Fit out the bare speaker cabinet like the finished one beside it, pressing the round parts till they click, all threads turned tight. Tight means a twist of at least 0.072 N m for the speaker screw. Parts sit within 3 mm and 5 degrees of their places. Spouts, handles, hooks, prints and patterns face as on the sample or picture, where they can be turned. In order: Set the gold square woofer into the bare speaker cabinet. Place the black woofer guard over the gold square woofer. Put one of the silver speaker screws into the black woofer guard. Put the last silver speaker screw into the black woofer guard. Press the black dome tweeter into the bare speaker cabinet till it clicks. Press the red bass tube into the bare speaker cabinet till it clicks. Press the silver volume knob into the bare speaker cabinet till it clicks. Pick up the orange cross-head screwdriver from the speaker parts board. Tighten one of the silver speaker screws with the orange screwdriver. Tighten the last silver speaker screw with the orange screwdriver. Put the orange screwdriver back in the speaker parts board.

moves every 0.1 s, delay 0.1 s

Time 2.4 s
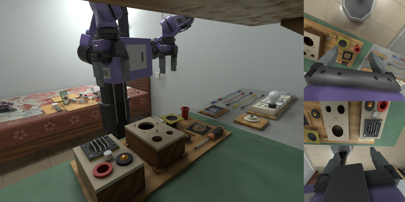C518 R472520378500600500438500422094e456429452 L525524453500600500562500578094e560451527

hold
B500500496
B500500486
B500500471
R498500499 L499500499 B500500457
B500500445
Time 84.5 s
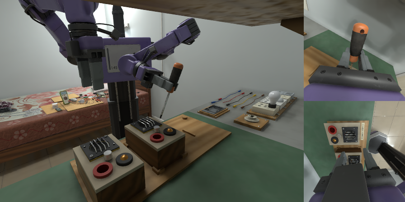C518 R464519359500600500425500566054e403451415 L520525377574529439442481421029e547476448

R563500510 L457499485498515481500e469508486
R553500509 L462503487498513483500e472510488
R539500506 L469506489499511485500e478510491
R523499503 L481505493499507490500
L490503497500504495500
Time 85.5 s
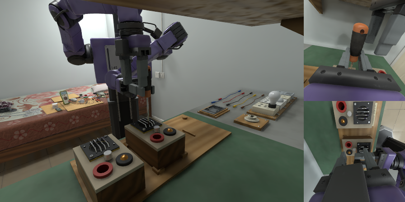C518 R491519363500600500425500566054e426458415 L501526370563506423422500437029e532480442

R508500513
R513500520
R515499523499499501500
R515499522
R513500519
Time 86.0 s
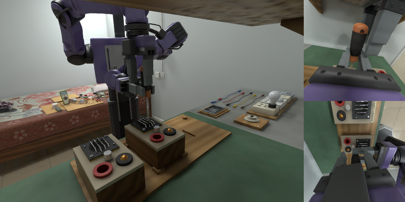C518 R496519369499600499424500565054e428456418 L501526370563506423423500437029e532480442

R509500512
hold
hold
hold
R500500500500500499460
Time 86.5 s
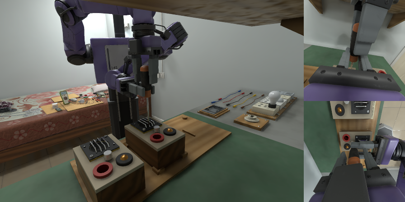C518 R499519372499600499424500565054e429455419 L501526370563506423423500437029e532480442

R500500500500500500460
R500500500500500500461
hold
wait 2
L500500500500500500525
hold
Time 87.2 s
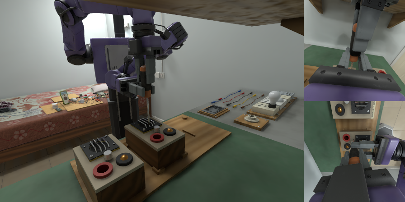C518 R499519372500600499424500565030e429455419 L501526370563506423423500437034e532480442

hold
hold
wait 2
L494499507
L489499516
L491499529
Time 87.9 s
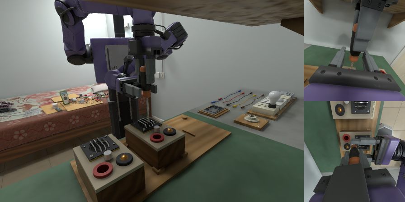C518 R499520372499600499424500565030e429455419 L500526371563506423423500437054e532480442

L500501538e494474506
L521504539e498462512
L540508536
L554512530
L560516526e534489516
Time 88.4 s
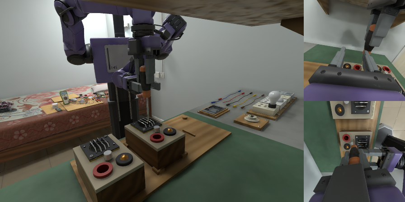C518 R499519372500600499424500565030e429455419 L509528386562506422422500437054e533468447

L561519522e537497515
L560523520e537503514
L557527519e532507512
L553532518e528511509
L548538517e521517504
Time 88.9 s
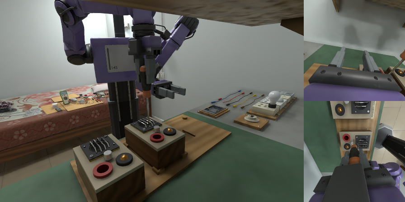C518 R499519372500600499424500565030e429455419 L532537393563506422422500437054e546468451

L541542516e516522500
L530539513e508524496
L519532509e504522495
L509519505
hold
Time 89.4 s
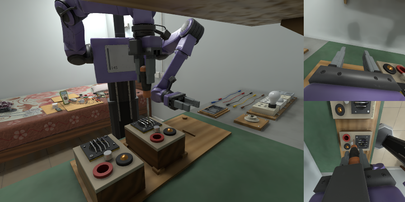C518 R499519372499600499424500565030e429455419 L546553398563506423422500437054e552477451

hold
hold
R500500500500480500500
R500500500500459500500e493508490 L500500500
R500499500501443500500
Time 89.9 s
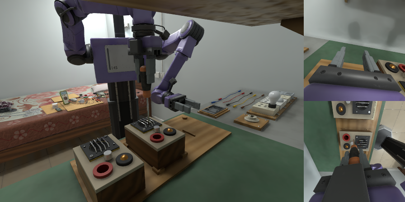C518 R499519372499600499418500557030e429456418 L547554398563506423423500437054e552478450

R499499500501439500500
R499499500500438500500e492512487
R500500501500438500500
R500500501500438500500
R500500500500438500500e495515489
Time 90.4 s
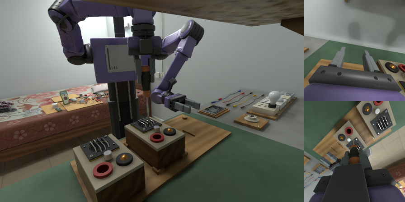C518 R499519372500600500407500463030e425461413 L547554398563506423423500437054e552478450

R500500500500438500500
R500500500500437500500
R500499500500437501500e497515491
R500500500500437501500
R500500500500438500500
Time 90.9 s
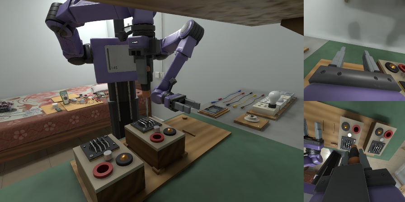C518 R499519372500600500473500404030e423468409 L547554398563506423423500437054e552477450

R499500500500440500500e497516492
R498500501500452500500
R496501502500466500500
R495502503500476500500
R494502504500480500500
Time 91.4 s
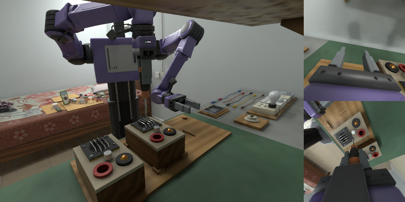C518 R498520373500600500538500407030e421472406 L547554398563506423423500437054e552478450

R494503503500481500500
R495504503500481500500
R496505502501482500500e495510495
R498506502501483500500
R499507501500488500500
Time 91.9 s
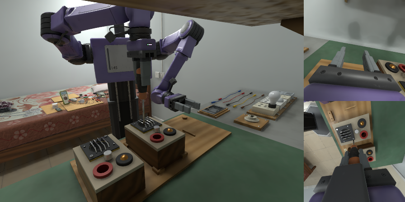C518 R496521374500600500560500420030e418474405 L547554398563506423423500437054e552478450

R500508501
R500508500
R500507500500503500500
R499505500500521500500
R498502499500541500500e499490503
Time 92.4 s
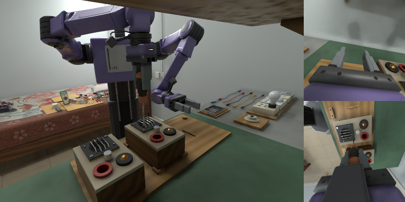C518 R496525374500600500564500424030e418477404 L547554398563506423423500437054e552478450

R498502499501556500500
R498502499501562500500
R498502499501564500500e501483506
R498502500501564501500
R498502501501564501500e502485507
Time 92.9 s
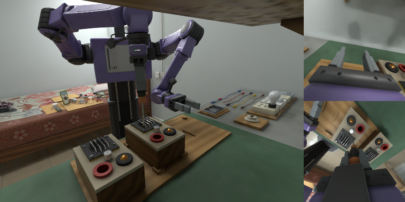C518 R495525373501600500489500401030e417471406 L547554399563506423423500437054e552478450

R498502501501564501500
R498502502501565500500
R498502502501565500500e504483510
R498502502501565500500
R499502502501564501500
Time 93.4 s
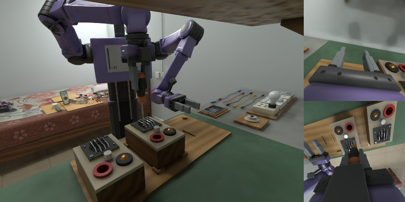C518 R494525374501600500413500450030e418463409 L546554399563506423423500437054e552478450

R499502503501564501500e508484512
R500502503501564501500
R500502503501564500500
R500502503501564500500e510486515
R501502503501564500500
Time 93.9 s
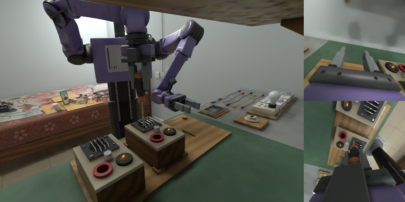C518 R494525375501600500412501548030e422454416 L547554399563506423423500437054e552478450

R501502503501564501500
R502502503501564501500e514490516
R502502503501561501500e518489520
R501502502501543501500
R501502501501523500500
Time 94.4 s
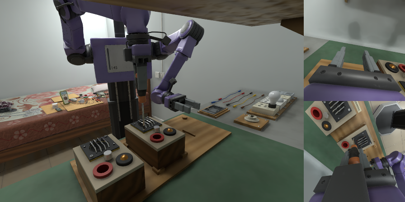C518 R495525375501600500481500598030e429449423 L547554398563506423423500437054e552478450

hold
R500502501
hold
hold
R500498501
R500494500500496501500
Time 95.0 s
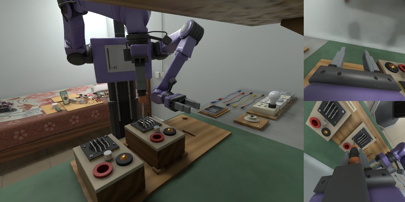C518 R495525375501600500488500599030e429449424 L547554398563506423423500437054e552478450

R500493500500477500500
R499494500500456500500
R499497499500440500500
R498499498500434500500
R499500498500433500500e486514481
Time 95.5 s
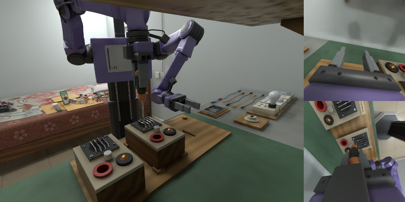C518 R494523375500600500434500576030e426451421 L547554399563506423423500437054e552477450

R499500498500432500500
R500500498500432500500
R500500498500432500500e490517483
R500500498500432500500
R500500498500432500500
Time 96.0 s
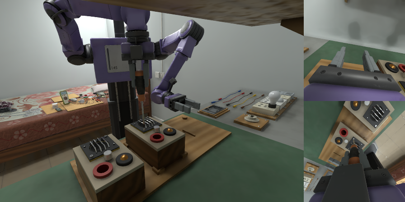C518 R494523374500600500401500486030e421457414 L547554398563506423423500437054e552477450

R501500498500432500500e493519486
R502499499500432500500
R502500499500432500500
R502499499500432500500e497519489
R502500500500432500500
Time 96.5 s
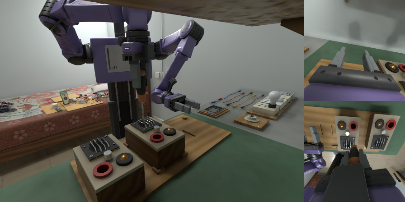C518 R495523373500600500449500414030e419463409 L547554398563506423423500437054e552477450

R502500501500432500500e497521490
R502500501500432500500
R502500501500432499500
R502500501500432499500e499520493
R501500502500432499500
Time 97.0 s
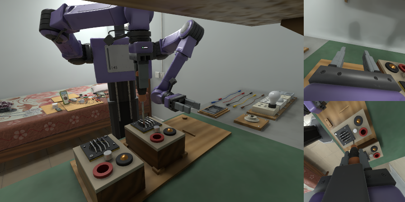C518 R496523374500600501553500415030e418473405 L547554398563506423423500437054e552478450

R501500502500432500500e500521494
R500499502499432500500
R500500502499432500500e502521494
R500500502500436500500
R500504502500454500500
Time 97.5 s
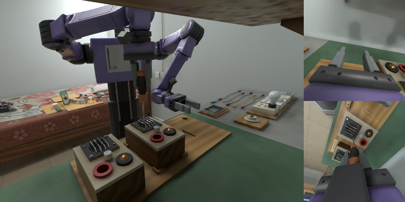C518 R496523375500600500600500498030e418482402 L547554398563506423423500437054e552477450

R500507501500479500500
R500507500500514500500
R500503499500542500500e497491502
R500501498500560500500
R500501498500566500500e499484504
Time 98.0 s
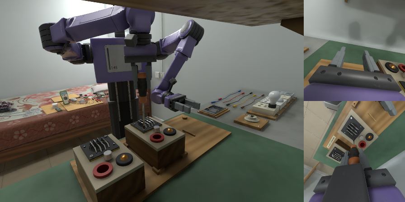C518 R496525374500600500598500480030e418481402 L547554399563506423423500437054e552478450

R500501498500568500500
R499501498500568500500e499483505
R499501499500568500500 L500500500
R498501499500568500500
R498501499501568500500e501481507
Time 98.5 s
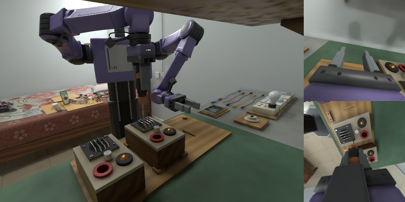C518 R496525374500600500546500411030e418475404 L546554399563506423423500437054e552478450

R498501499501568500500
R498501500501568500500e502484507
R498501500500568501500
R498501501500568501500
R498501501501568500500e504482511
